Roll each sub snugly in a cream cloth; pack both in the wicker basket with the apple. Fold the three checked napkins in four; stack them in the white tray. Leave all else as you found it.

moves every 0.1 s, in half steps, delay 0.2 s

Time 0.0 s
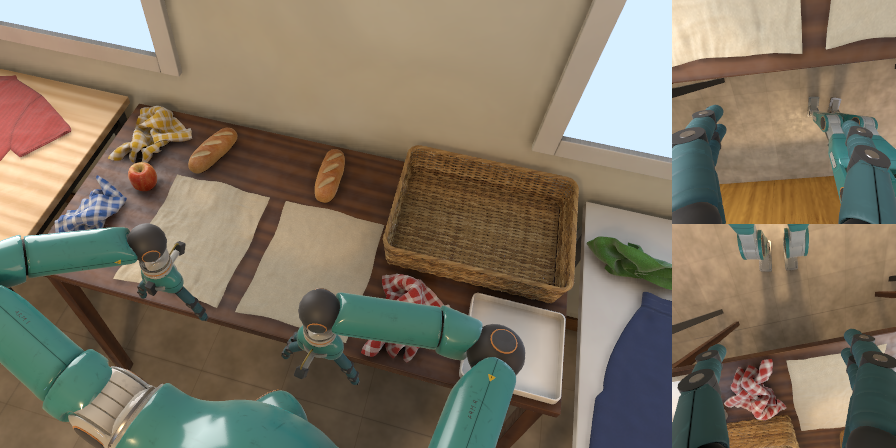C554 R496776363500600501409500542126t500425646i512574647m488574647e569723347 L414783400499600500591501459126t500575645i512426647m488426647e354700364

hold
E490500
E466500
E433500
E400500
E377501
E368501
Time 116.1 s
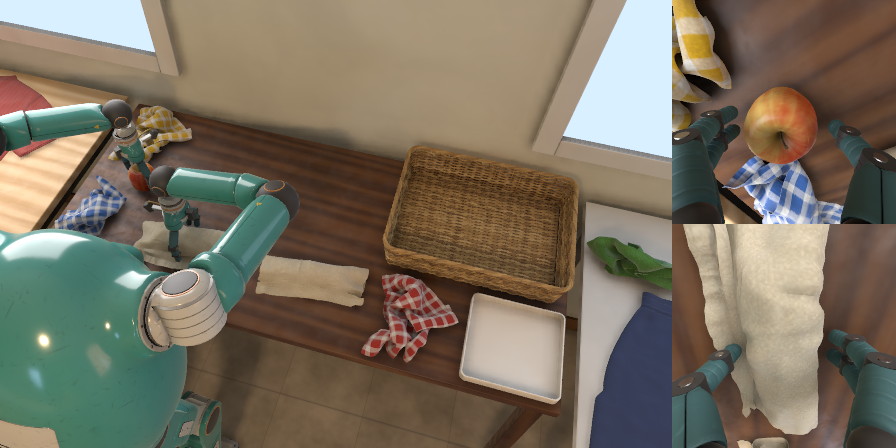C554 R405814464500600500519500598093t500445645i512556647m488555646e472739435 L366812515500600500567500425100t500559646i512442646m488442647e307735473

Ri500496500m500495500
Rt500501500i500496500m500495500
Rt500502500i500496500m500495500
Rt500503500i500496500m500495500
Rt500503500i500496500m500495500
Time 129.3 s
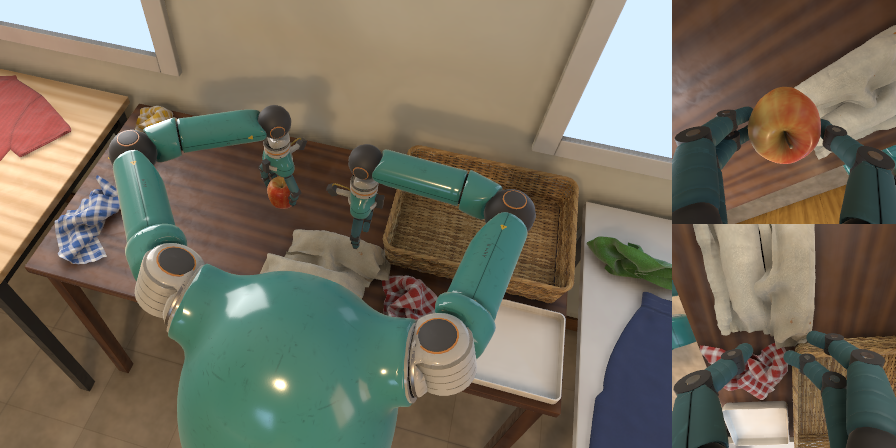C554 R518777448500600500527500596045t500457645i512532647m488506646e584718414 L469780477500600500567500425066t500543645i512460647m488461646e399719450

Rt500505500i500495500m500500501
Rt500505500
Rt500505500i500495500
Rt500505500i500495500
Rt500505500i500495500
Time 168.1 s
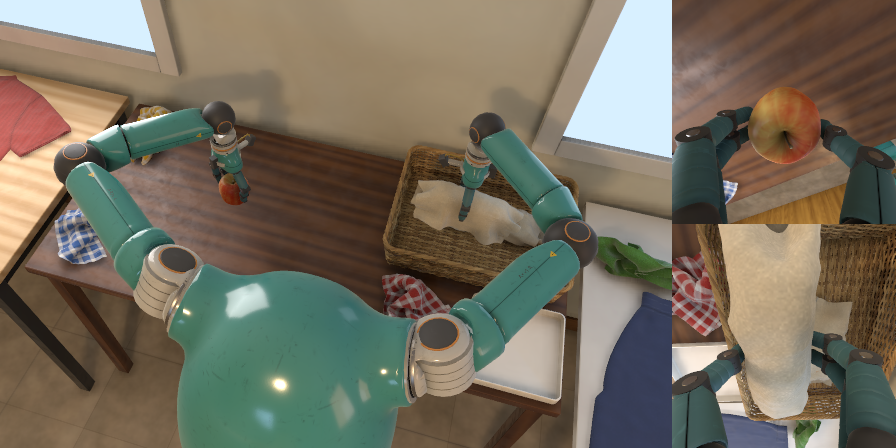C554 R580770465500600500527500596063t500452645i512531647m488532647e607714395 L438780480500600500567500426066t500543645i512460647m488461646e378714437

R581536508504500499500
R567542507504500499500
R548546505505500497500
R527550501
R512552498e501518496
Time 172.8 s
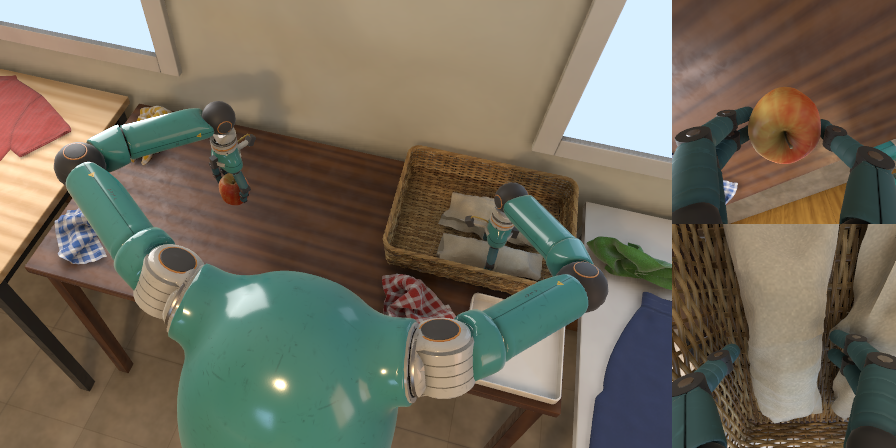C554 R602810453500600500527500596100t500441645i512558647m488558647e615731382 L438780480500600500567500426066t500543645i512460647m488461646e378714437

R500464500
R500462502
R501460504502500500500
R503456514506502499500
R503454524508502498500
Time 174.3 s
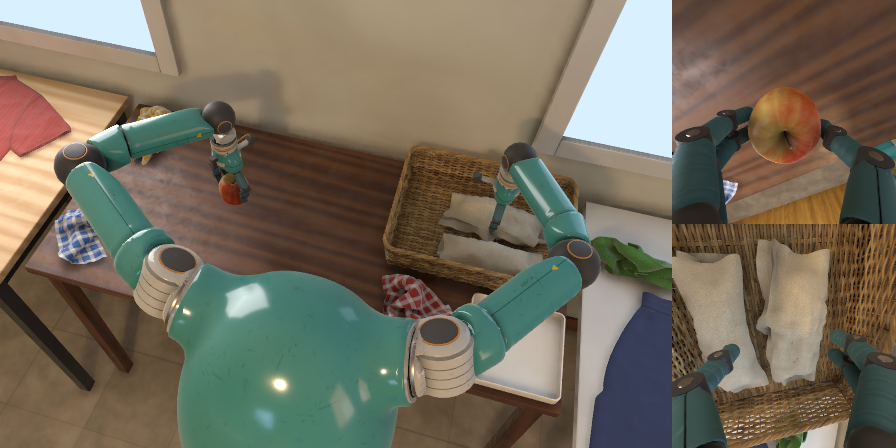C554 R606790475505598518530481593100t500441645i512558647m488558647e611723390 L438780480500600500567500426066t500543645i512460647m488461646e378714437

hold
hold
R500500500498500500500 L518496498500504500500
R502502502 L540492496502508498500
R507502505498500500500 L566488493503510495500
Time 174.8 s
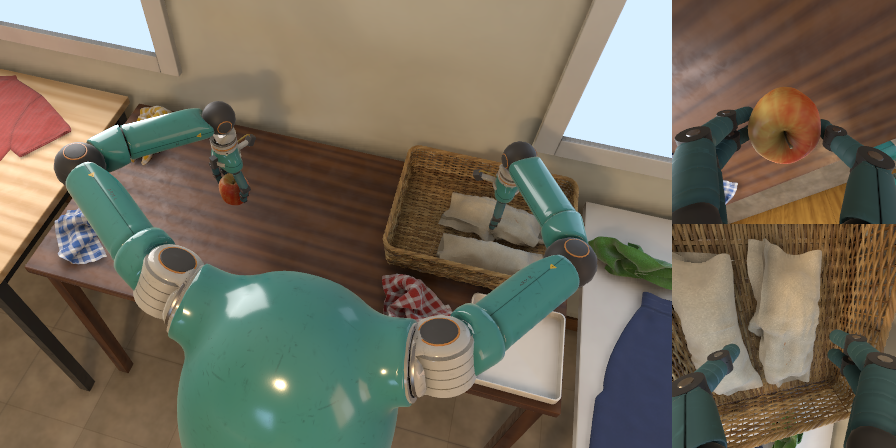C554 R606790477506598520530479593100t500441645i512558647m488558647e610724391 L438780479500600500567500426066t500543645i512460647m488461646e378714437

R509504504498500500500 L582488490503512495500
R509504504496500501500 L590488490503514495500e550506535
R507504505 L590488490505516495500
R507502505496500501500 L588488491505516493500
R507504503 L588492491503516493500
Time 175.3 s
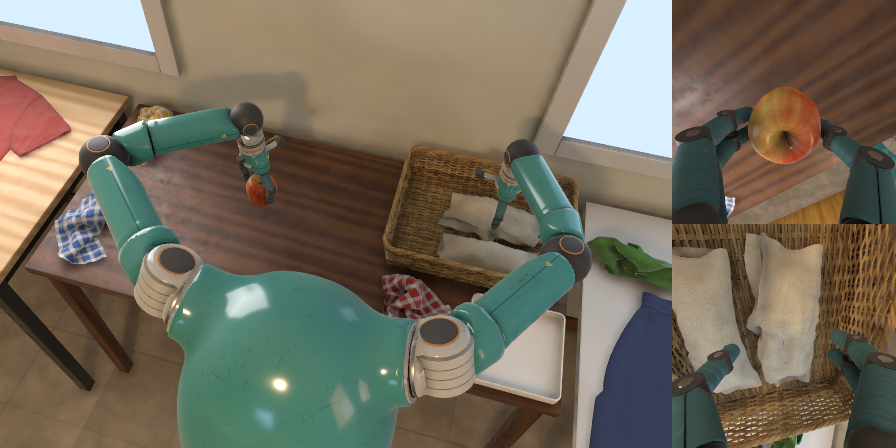C554 R608791478505598517530482594100t500441645i512558647m488558647e608725393 L458777478504600502558500419066t500543645i512460647m488461646e387716444

R507504505498500500500 L590492492503514493500
R507504505498500500500 L590492490503514495500
R505504505496500501500 L588494491505514493500
R505504505 L588496491505516493500
R505506505496500501500 L592498490507516493500
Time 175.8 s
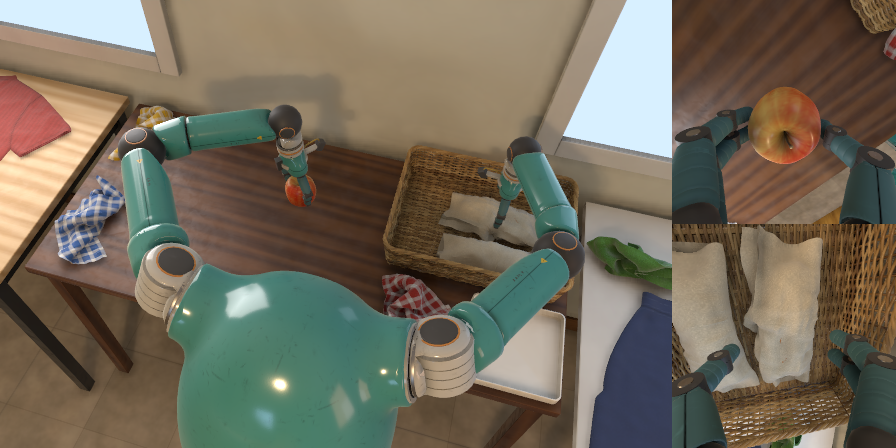C554 R610792479504599515530485594100t500441645i512558647m488558647e606726396 L482775475510599505546500411066t500543645i512460647m488461646e403719452

R505506505 L596500489507518493500
R505504505498500500500 L600500489509518492500
R505502505498500500500 L604500488509518492500
R503504505 L606500487511520492500
R503504505498500500500 L604502488511520492500
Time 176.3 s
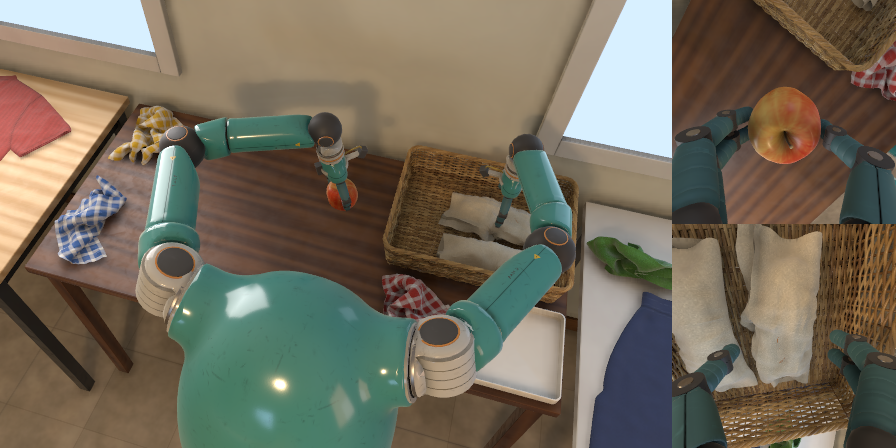C554 R611793481503599512530487595100t500441645i512558647m488558647e603727399 L508775473517598509532503405066t500543645i512460647m488461646e423722456

R503504505 L604502488508518490500
R503504505498500500500 L600504489508518490500
R505506503 L590504490511518492500
R503506504498500500500 L580504492511518492500
R503508504496500501500 L569506497511520492500
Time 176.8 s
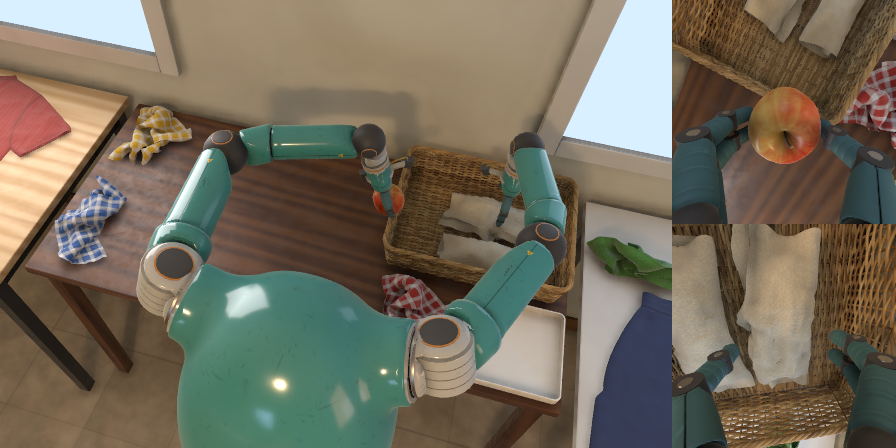C554 R612795482503599510530489595100t500441645i512558647m488558647e600727402 L536776470526596513515509402066t500543645i512460647m488461646e445723456

R501508504 L557508499509518492500
R500512502 L545516503505512493500
R502518502 L536528505503506495500
R500526502 L529548504
R498528502 L527562505
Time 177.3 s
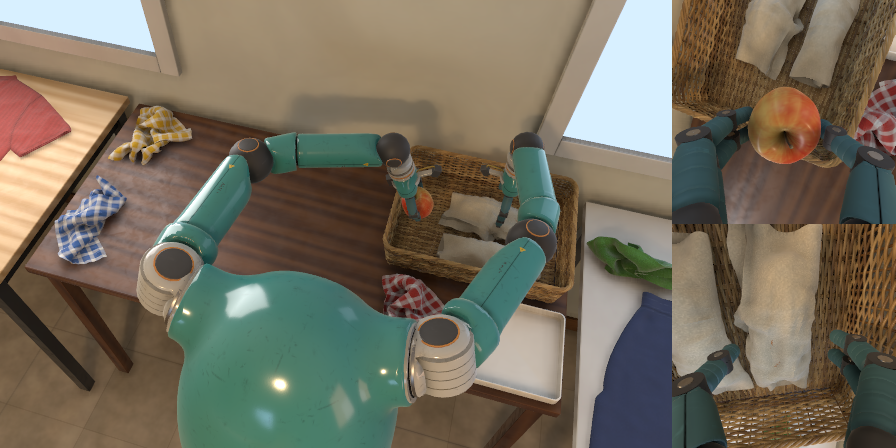C554 R613797483502600509530491595100t500441645i512558647m488558647e596729405 L552779470534593515501515401066t500543645i512460647m488461646e458725452

R500530502 L520568506
R500530502 L513564506
R500526500 L507554503
R500524500 L504546499
R500522500 L502538500
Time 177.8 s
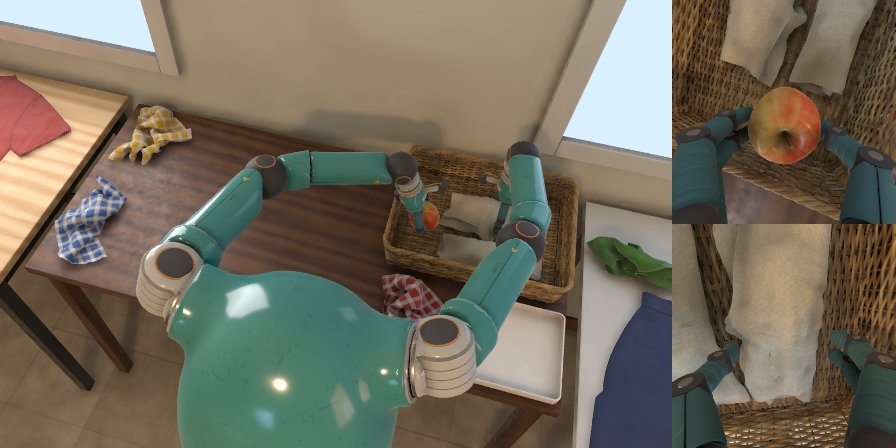C554 R613805483502600508530491595100t500441645i512558647m488558647e592733407 L558796471534593515501516401066t500543645i512460647m488461646e465733448

R500520500 L500536498
R500520500 L500532500
R500518500 L500528500
R500514500 L500522498
R500510500 L500512498
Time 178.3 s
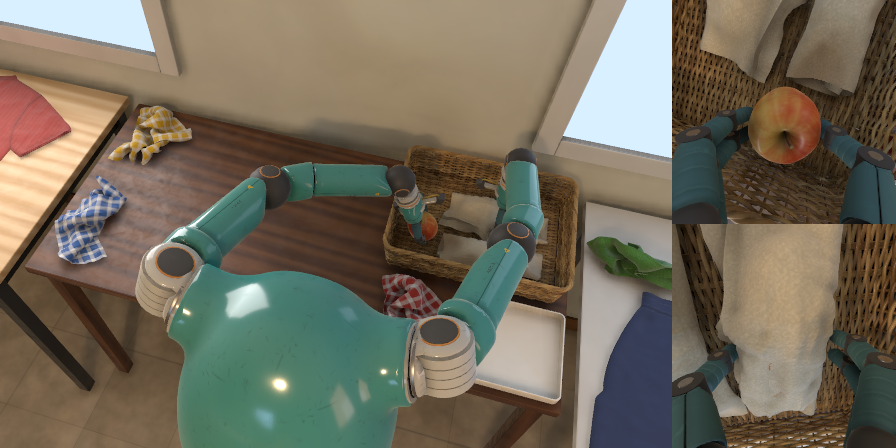C554 R613810483502600509530491595100t500441645i512558647m488558647e589736408 L558805471534593515501516401066t500543645i512460647m488461646e467739445

L500504500
hold
hold
hold
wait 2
R498498502
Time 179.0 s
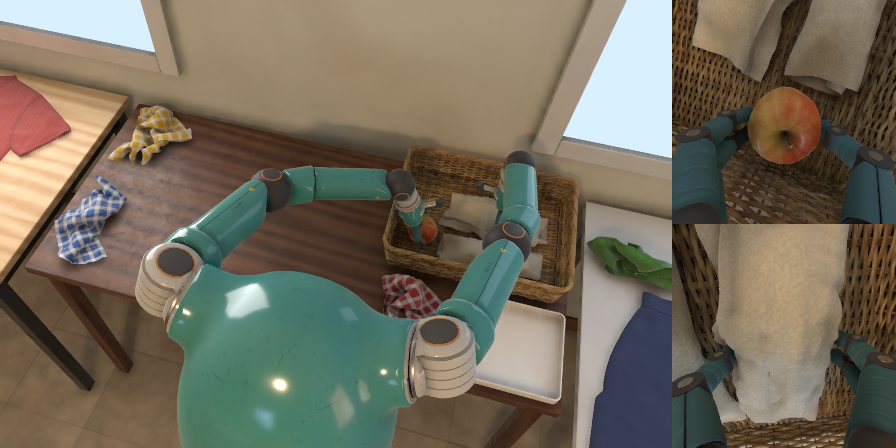C554 R613812483502600509530491595100t500441645i512558647m488558647e587737409 L558808471534593515501516401066t500543645i512460647m488461646e467741445

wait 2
R500500500
hold
L498504500
L498506500
hold
L498508500
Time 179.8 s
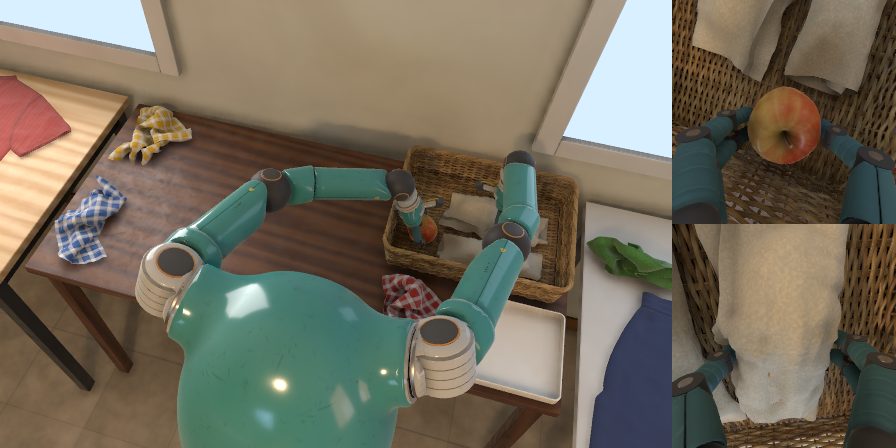C554 R612812483502600509530491595100t500441645i512558647m488558647e587737409 L558808471534593515501516401066t500543645i512460647m488461646e467741445

hold
hold
hold
L498508502t500495500i500503500m500505499
Lt500501500i500501500m500501500
Lt500502500i500498500m500498500
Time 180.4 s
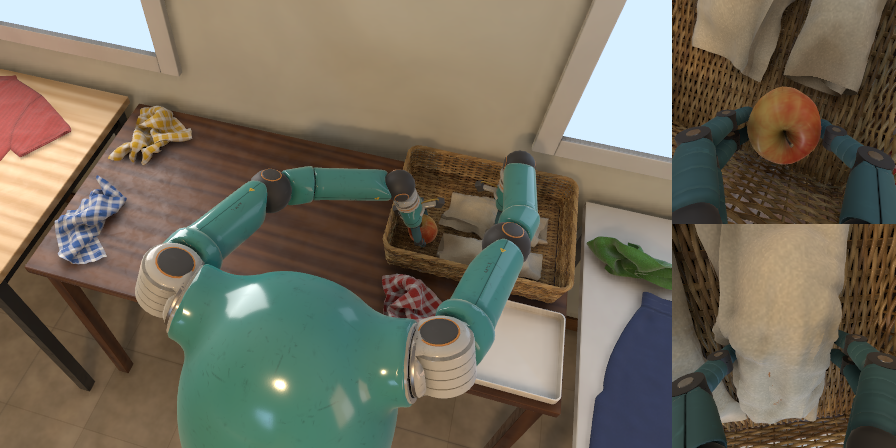C554 R612812483502600509530491595100t500441645i512558647m488558647e587737409 L559809471535593515501516401066t500543645i512460647m488461646e467741445

Lt500503500i500497500m500497500
Lt500503500i500496500m500496500
Lt500507500i500492500m500490500
Lt500509500i500487499m500487500
Li500487499
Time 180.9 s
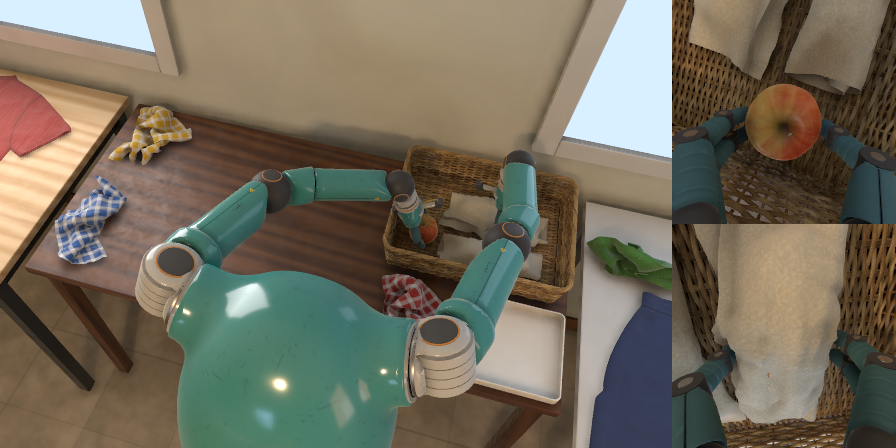C554 R612812483502600509530491595100t500441645i512558647m488558647e587737409 L558810471534593515501516401074t500547645i512455647m488458646e468741444

Lm500494500
Li500499500
Li500503500
hold
hold
hold
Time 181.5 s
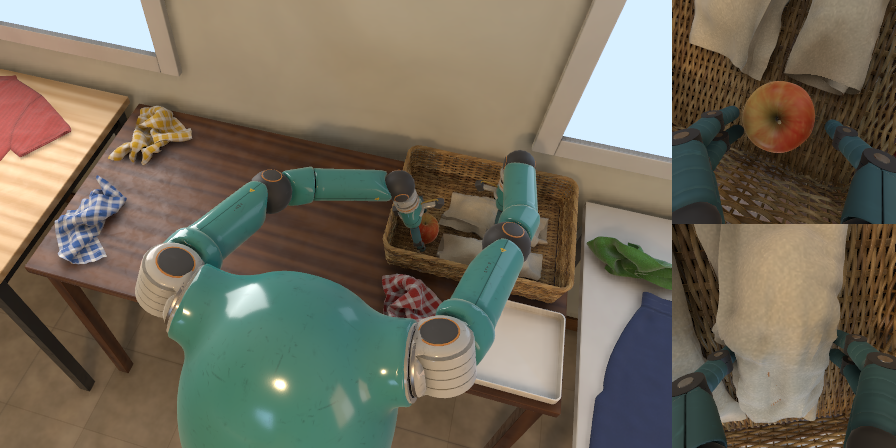C554 R613812483502600509530491595100t500441645i512558647m488558647e587737409 L558810471534593515501516401093t500555645i512445646m488446646e468741444

L500490498
L498480498
L496468499
L493460497
L489456496
L487456494
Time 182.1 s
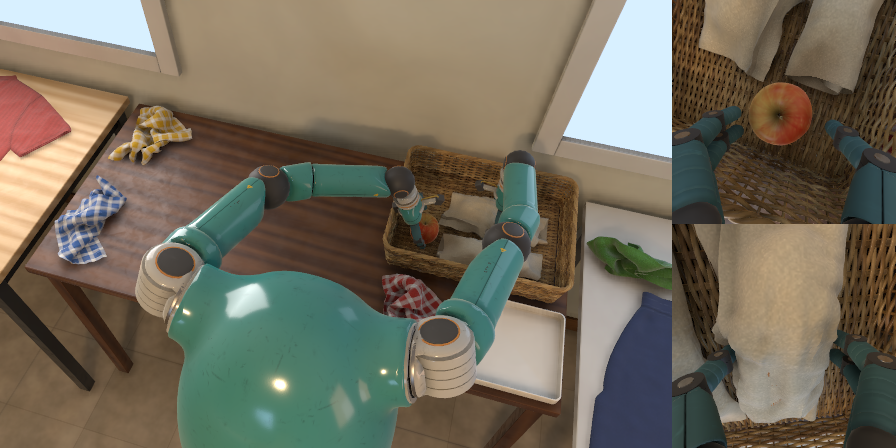C554 R612812483502600509530491595100t500441645i512558647m488558647e587737409 L558804471534593516501516401093t500555645i512446646m488446646e466739446

L484456493
L482456493
L478452494497502505500
L474448493498504509500
L464446493496504511500
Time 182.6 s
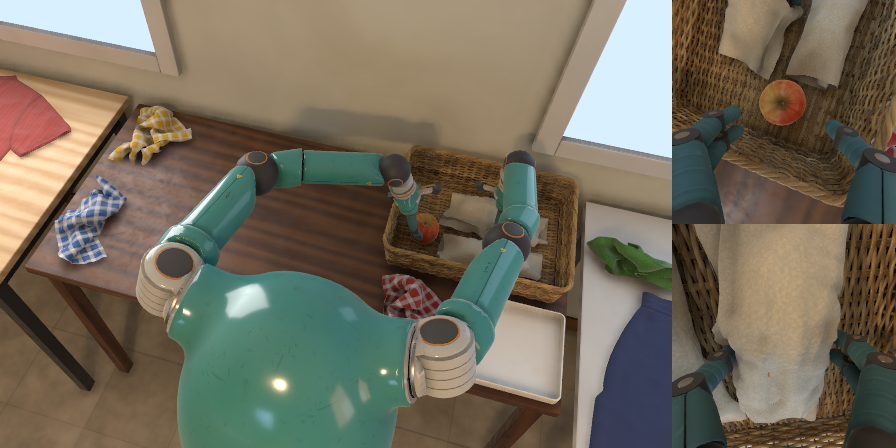C554 R612812483502600509530491595100t500441645i512558647m488558647e587737409 L554792469534593515501516401093t500555645i512446646m488446646e461733450

L456446492496504511500
L449452490496504511500
L447460488496504511500
L445476490496504511500
L443488491498504509500
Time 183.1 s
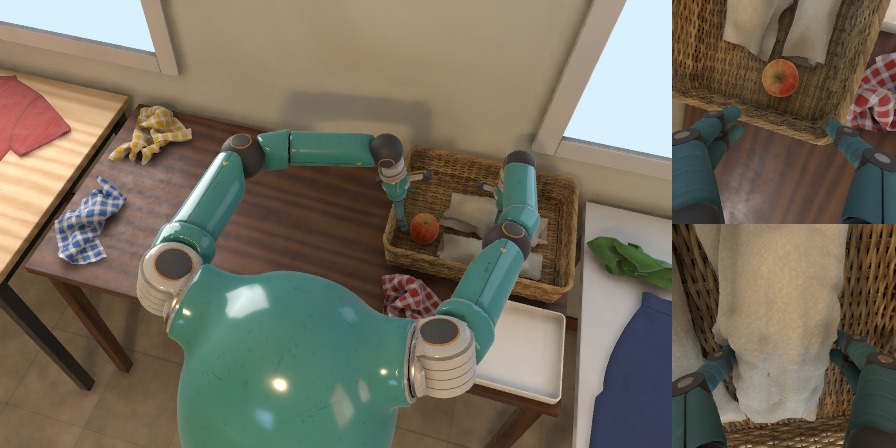C554 R612812483502600509530491595100t500441645i512558647m488558647e587737409 L544780467527596512497513401093t500555645i512446646m488446646e454724453

L441498489498504509500
L439500490497504507500
L437502490497506507500
L436500488497506507500
L435500488497504507500
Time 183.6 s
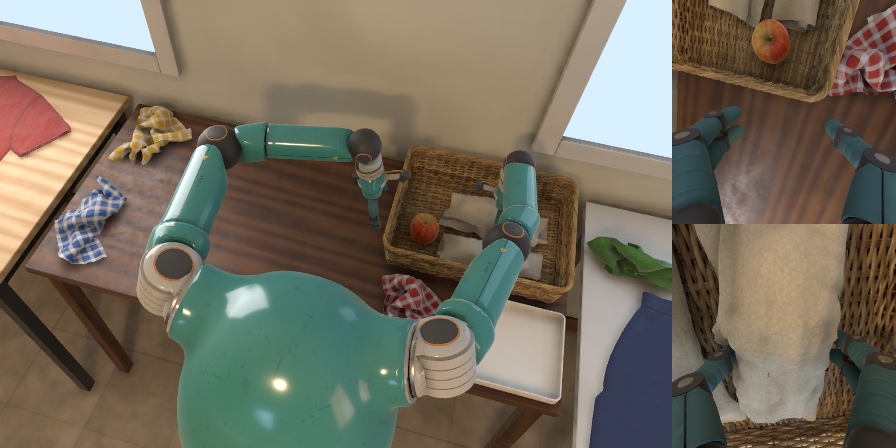C554 R612812483502600509530491595100t500441645i512558647m488558647e587737409 L526776464519598509491510401093t500555645i512446646m488446646e442720456

L431502489497504507500
L429504490497506507500
L426504488497506507500
L424504488497504507500
L422504489497504507500
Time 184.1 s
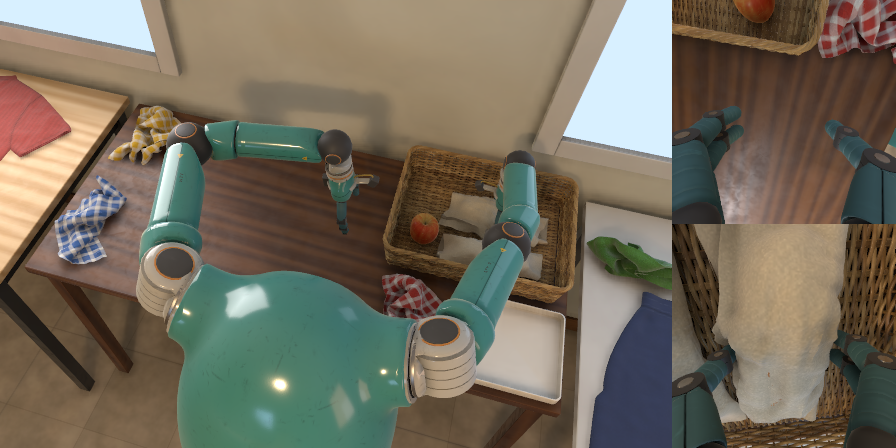C554 R612812483502600509530491595100t500441645i512558647m488558647e587737409 L508777461514599506486508401093t500555645i512446646m488446646e427720457

L420506487497506505500
L416508488497506505500
L414508488497504507500
L412510489497504507500
L410512487497506507500
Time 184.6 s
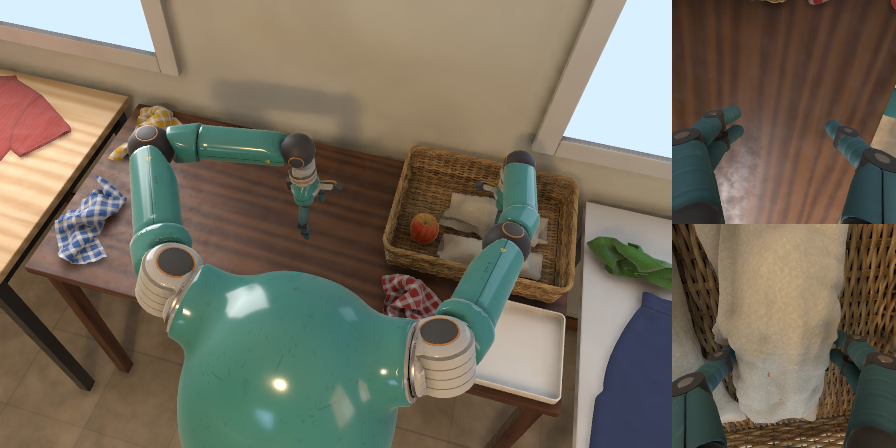C554 R612812483502600509530491595100t500441645i512558647m488558647e587737409 L486778457510599503481505402093t500555645i512446646m488446646e408719454

L408514488499506506500
L406514486499504506500
L402516487497504507500
L400518487497506507500
L402520487497506507500
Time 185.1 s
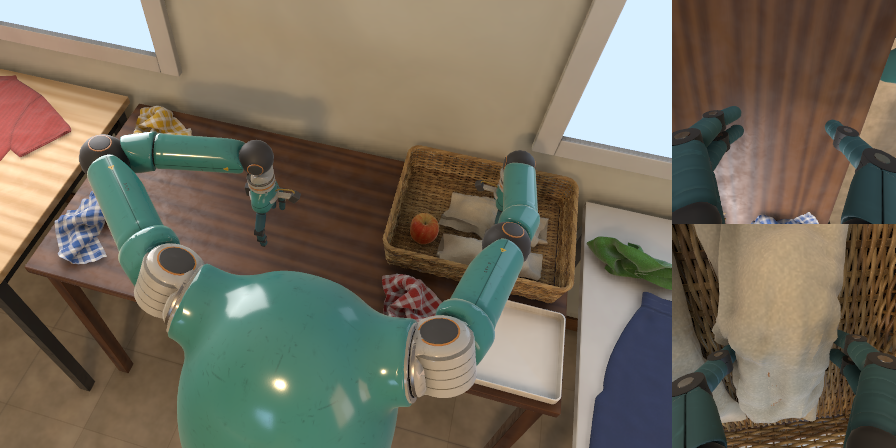C554 R612812483502600509530491595100t500441645i512558647m488558647e587737409 L461782453504600502476503403093t500555645i512446646m488446646e387716444

L418516490
L440512494498502502500
L469508496
hold
hold
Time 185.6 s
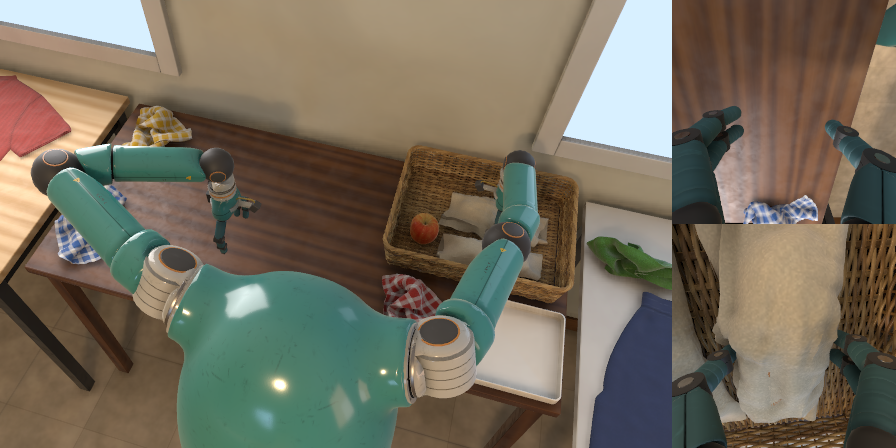C554 R612812483502600509530491595100t500441645i512558647m488558647e587737409 L439786451500600500473500404093t500555645i512446646m488446646e371711429

hold
Rt500508500i500496500m500496500
Ri500495500m500495500
Ri500495500m500495500
Rt500502500i500495500m500495500
Ri500495500m500495500
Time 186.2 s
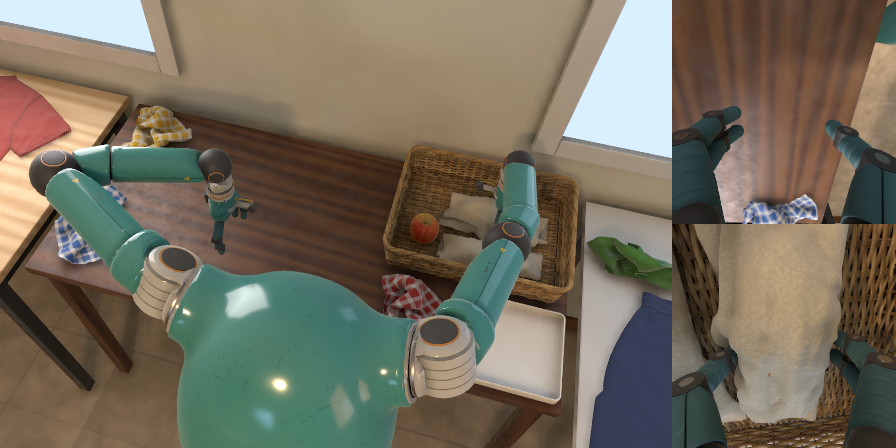C554 R612812483502600509530491595092t500446645i512555647m488555647e587737409 L439786451500600500473500404093t500555645i512446646m488446646e370711429

Ri500495500m500495500
Rt500502500i500495500m500495500
Rt500503500i500495500m500495500
Rt500503500i500495500m500495500
Rt500503500i500495500m500495500
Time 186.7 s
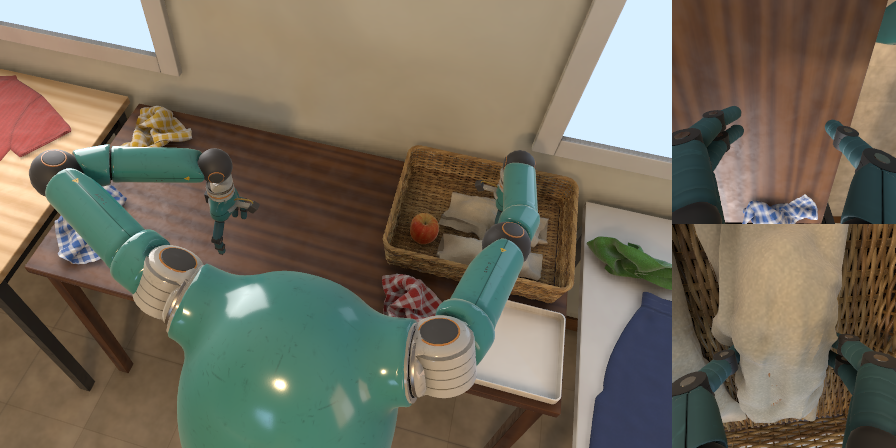C554 R612812483502600509530491595082t500449645i512548647m488548646e587737409 L439786451500600500473500404093t500555645i512446646m488446646e370711429

Rt500503500i500495500m500495500
Rt500504500i500495500m500495500
Ri500495500m500495500
Rt500504500i500495500m500495500
Rt500505500i500495500m500495500
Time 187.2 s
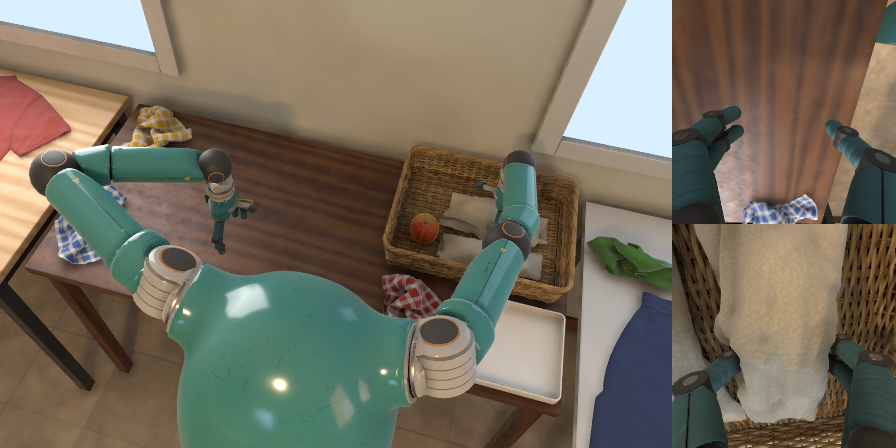C554 R612812483502600509530491595071t500453645i512542647m488542646e587737409 L439786451500600500473500404093t500555645i512446646m488446646e370711429

Rt500505500i500495500m500495500
Rt500505500i500495500m500495500
Rm500499500
Rt500501500i500495500
hold
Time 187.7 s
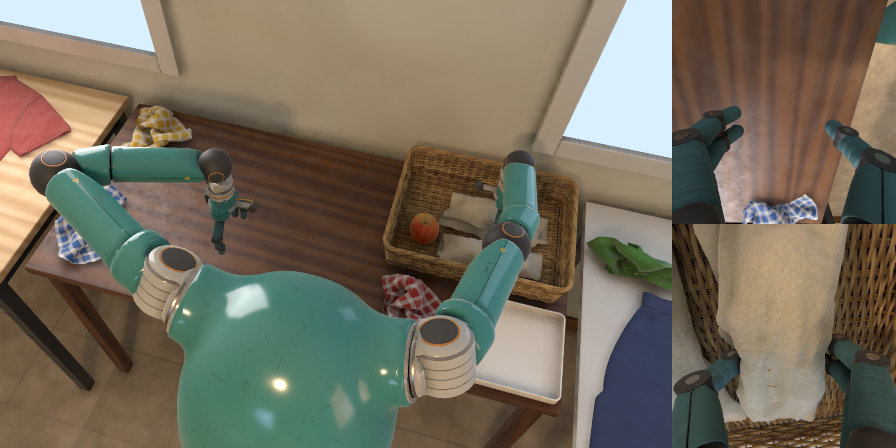C554 R612812483502600509530491595064t500456645i512538647m488537647e587737409 L439786451500600500473500404093t500555645i512446646m488446646e370711429

hold
Rt500501500i500495500
hold
Ri500495500
Rt500501500
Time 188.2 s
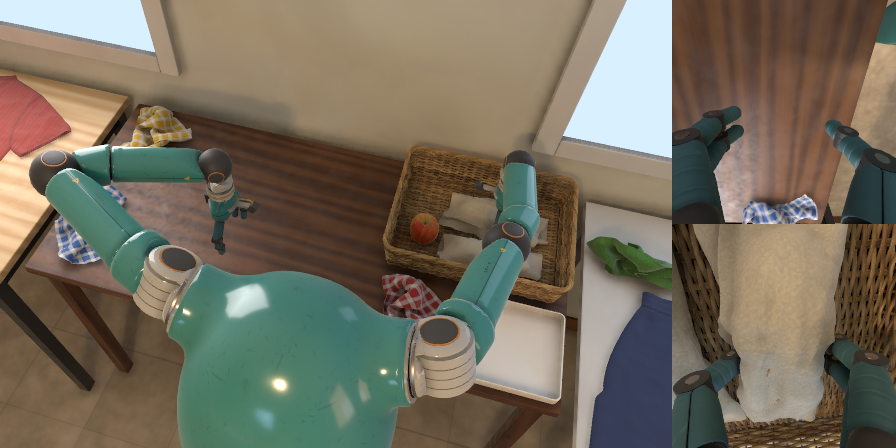C554 R612812483502600509530491595065t500455645i512538647m488537647e587737409 L439786451500600500473500404093t500555645i512446646m488446646e370711429

Ri500495499
hold
Rt500504500i500497499m500498500
Rt500508499i500495499m500495499
hold
Ri500494499m500495499
Rt500508500
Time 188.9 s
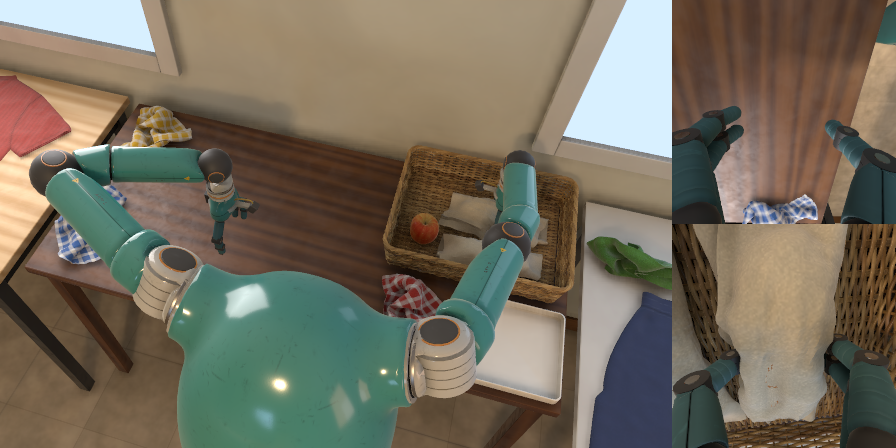C554 R612812483502600509530491595064t500456645i512537647m488536646e587737409 L439786451500600500473500404093t500555645i512446646m488446646e370711429

hold
hold
R500496500
R500490500502500500500
R500482498
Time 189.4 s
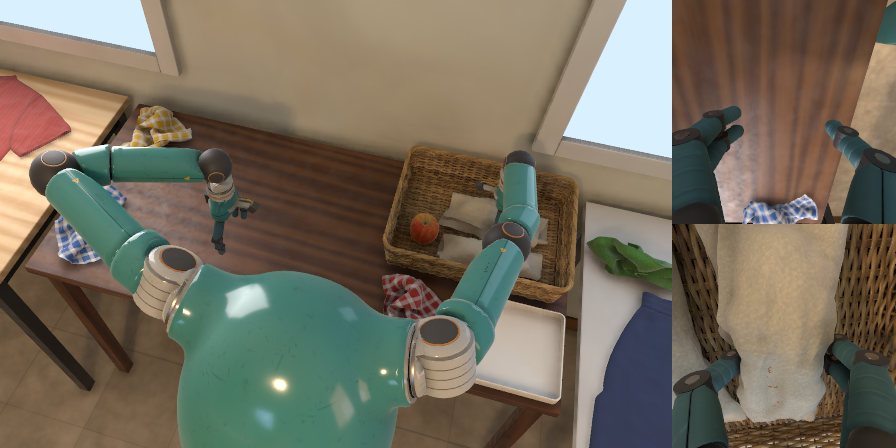C554 R612812483502600509530491595064t500456645i512537647m488536646e587737409 L439786451500600500473500404093t500555645i512446646m488446646e370711429

R499478494504500499500
R498472492504500499500m500494500
R498470492504500499500
R496466493504500499500e534474477
R496464491m500494499
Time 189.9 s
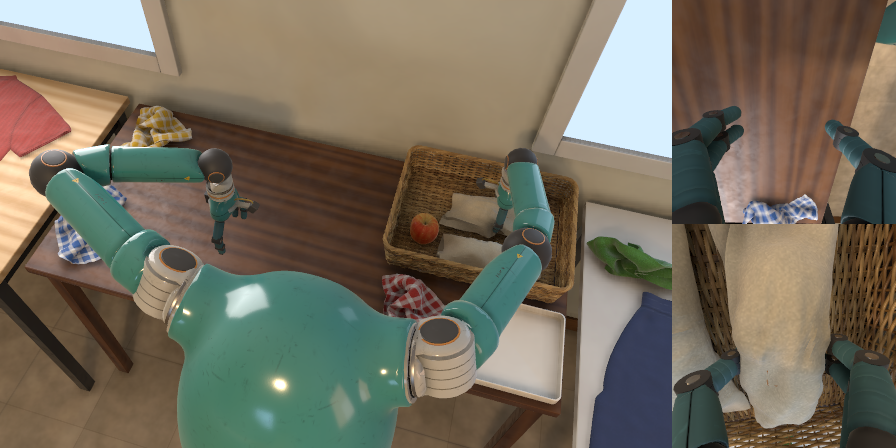C554 R612808482503599511530489595063t500456645i512537646m488536646e595735404 L439786451500600500473500404093t500555645i512446646m488446646e370711429

R496460489502500502500
R493460487
R493456483
R490452480
R488446478
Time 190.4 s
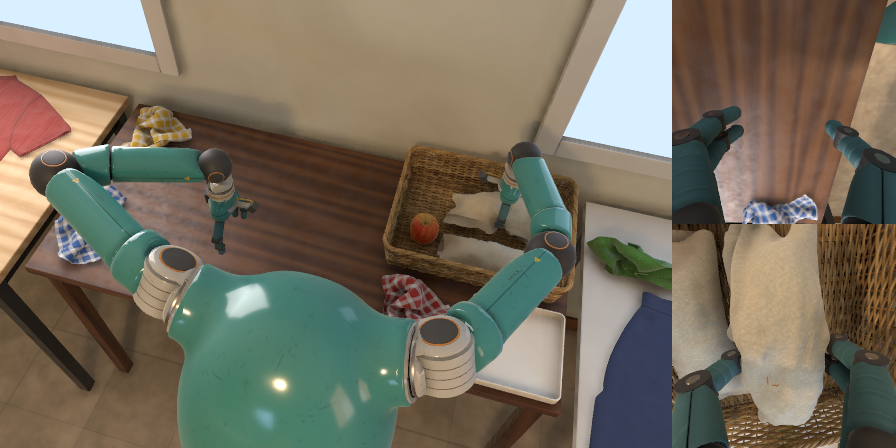C554 R611797479503599514530486594063t500456646i512537646m488536647e603729398 L439786451500600500473500404093t500555645i512446646m488446646e370711429

R487446476
R488454480
R491468485
R495482493
hold
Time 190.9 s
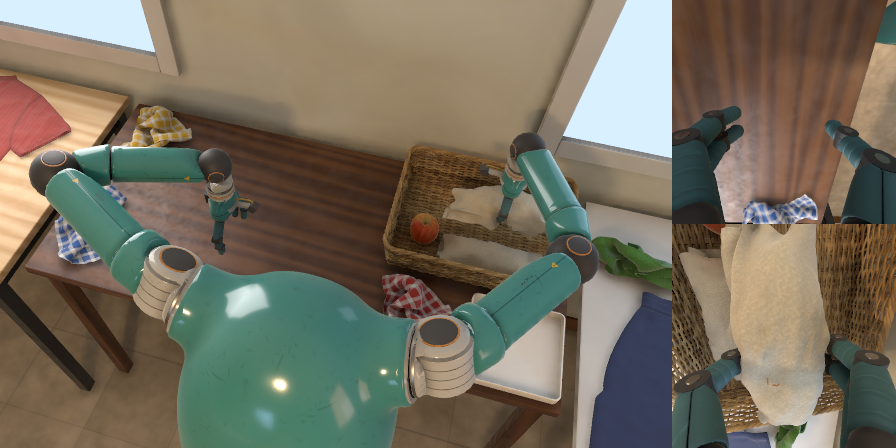C554 R608784474504599514530486594063t500456646i512537646m488536647e610722391 L439786451500600500473500404093t500555645i512446646m488446646e370711429

hold
hold
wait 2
R485490495 L480500504
R467478488498500500500 L457500509
R447464482496498501500e503474495 L431500512
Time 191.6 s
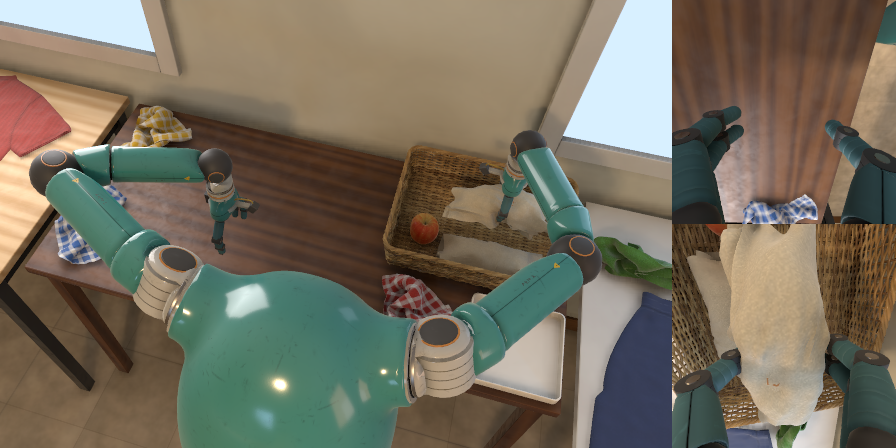C554 R607782473503599513530486594063t500456646i512537646m488536647e611721391 L439786451500600500473500404093t500555645i512446646m488446646e370711429

R433456479 L415500515
R426456478496498501500 L417500514
R422464479494498501500 L429500512
R420476479494498501500 L451500510
R417486480496496501500 L471500506
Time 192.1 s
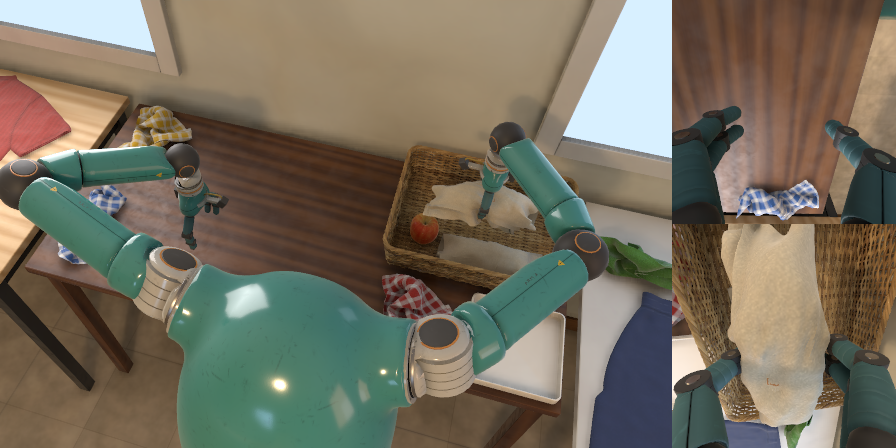C554 R593773468503599511529488595063t500456646i512537646m488536647e611715390 L422786454500600500473500404093t500555645i512446646m488446646e362703416

R413494483496498501500 L488500502
R409498483496500503500e479496527
R403500484496500503500
R400500487
R398502488496500501500 L500500500
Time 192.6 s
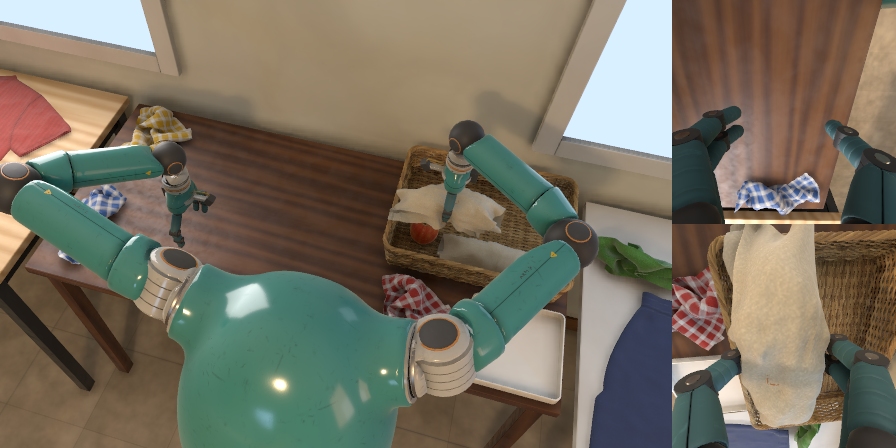C554 R570770463502600507527492596063t500456646i512537646m488536647e607714395 L414786455500600500473500404093t500555645i512446646m488446646e360700411

R396502488
R394502488496500503500
R394500490e444498546
R396502490496500503500
R398502490
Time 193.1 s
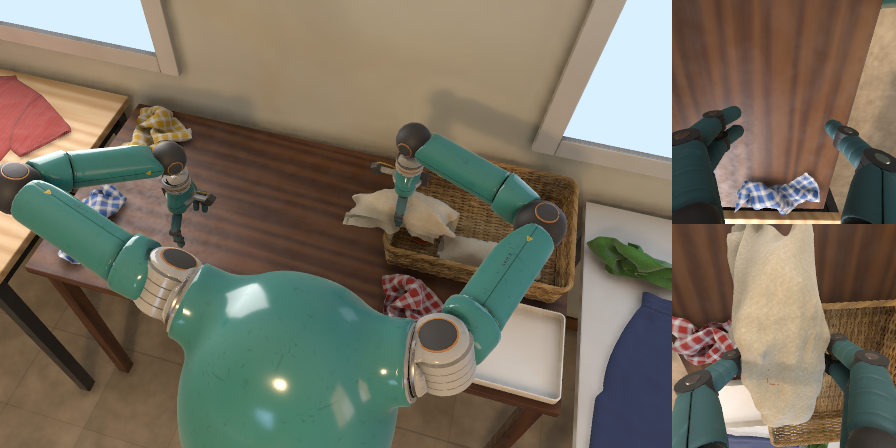C554 R543770460501600504527495596063t500456646i512537646m488536647e596715406 L414786455500600500473500404093t500555645i512446646m488446646e360700411

R404504486496500501500
R408504488
R414504486498500500500
R419506483498500502500
R425508482498500502500
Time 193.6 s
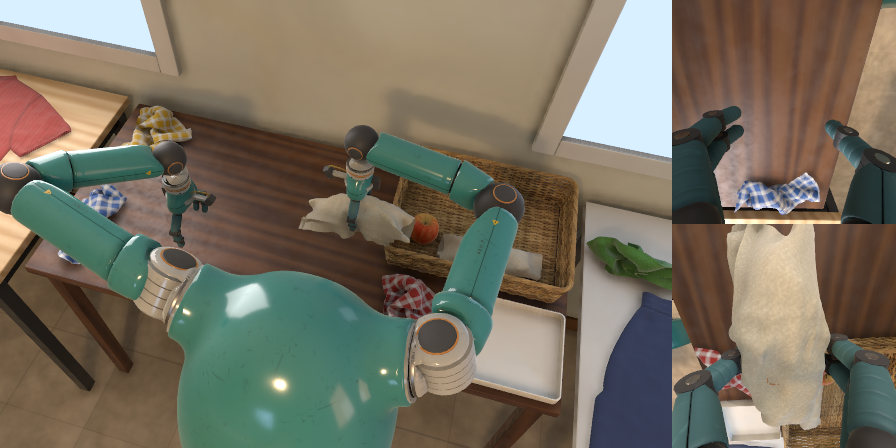C554 R513772456501600501527499596063t500456646i512537646m488536647e579716417 L414786455500600500473500404093t500555645i512446646m488446646e360700411

R431514479e448502516
R434526476
R436540474
R439556471
R444562474
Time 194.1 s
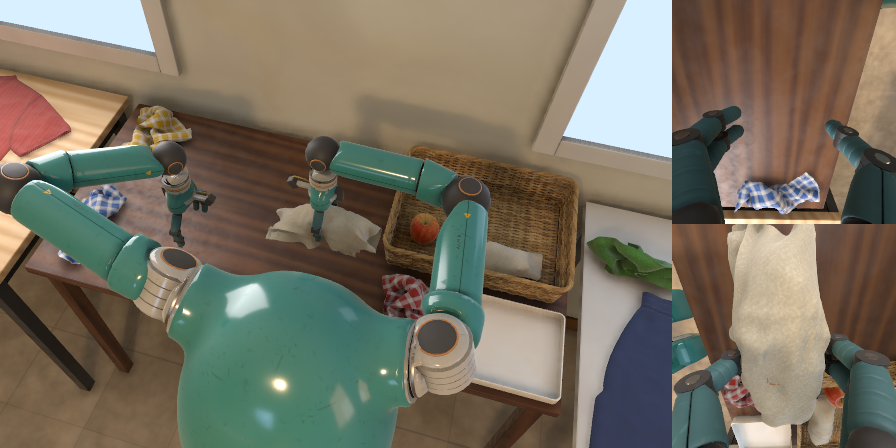C554 R494776451500600500527500596063t500456646i512537646m488536647e565718422 L414786455500600500473500404093t500555645i512446646m488446646e360700411

R455564480
R467560486
R480558492
R490552500
R495550505
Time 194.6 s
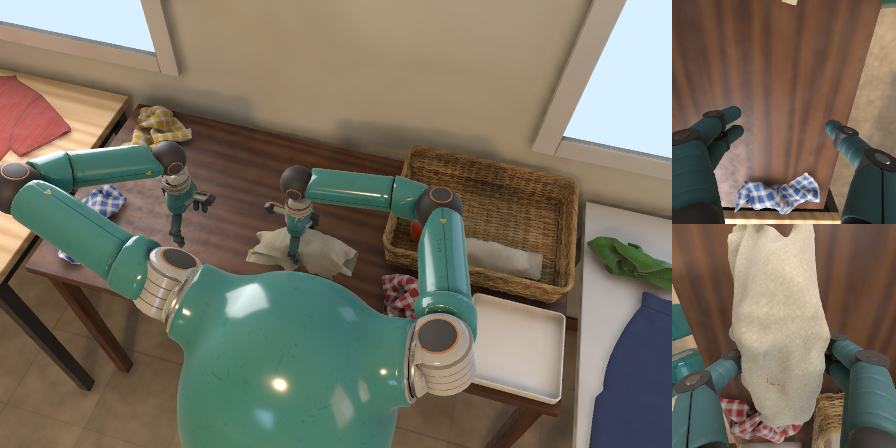C554 R482791445500600500528500596063t500456646i512537646m488536647e554727423 L414786455500600500473500404093t500555645i512446646m488446646e360700412

R497548507e489520498
R500546508
R500540510
R502534510
R504530511
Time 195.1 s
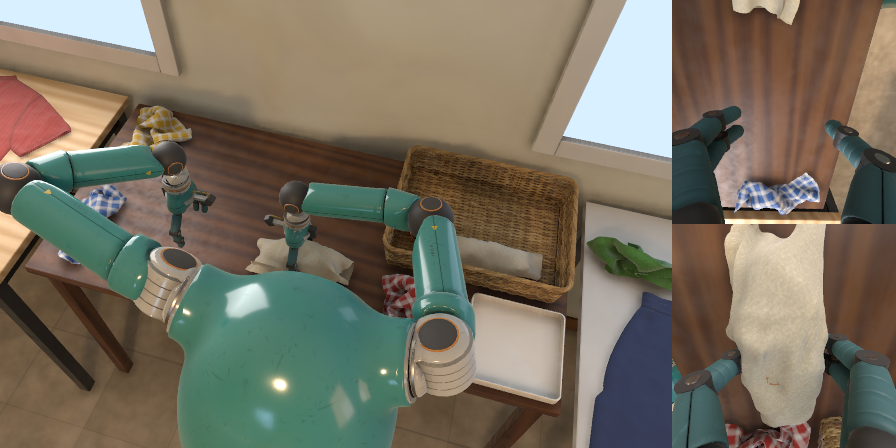C554 R481806447500600500528500596063t500456646i512537646m488536647e550734422 L414786455500600500473500404093t500555645i512446646m488446646e360700411

R505528513
R503524516
R503518514
R502510510
R503508505i500494500
